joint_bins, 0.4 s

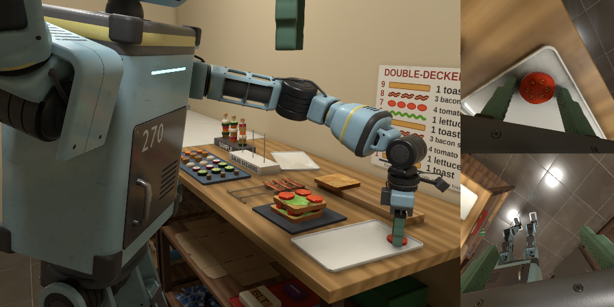R joints -11 142 48 102 -41 92 -135, 359 -240 467, 0 0 -100, 0 -100 0, 110. L joints 89 22 -102 53 91 -71 25, 588 218 22, 0 0 -100, -13 -99 0, 57. Torso joints 509. Base. Camera 403 -729 457, -23 94 -25, 97 23 0

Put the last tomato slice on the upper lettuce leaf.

128 128 128 128 128 128 128 255 126 127 128 126 128 129 127 133 128 128 128 128
